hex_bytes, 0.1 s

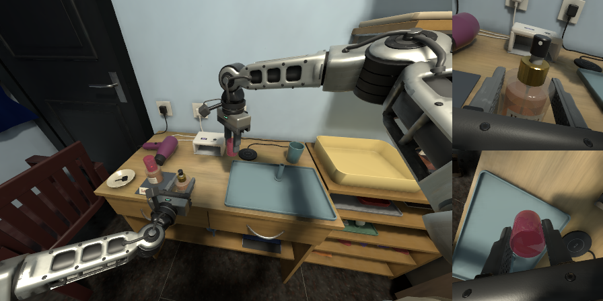R 20 284 418, 0 100 0, -53 0 85, 36. L -151 407 374, 17 5 98, 99 0 -17, 55. Base. Head -17 36. Camera 1214, 0 59 81, 100 0 0

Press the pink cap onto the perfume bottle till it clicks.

926852801800800800FFF800800800800800800962800800800800800
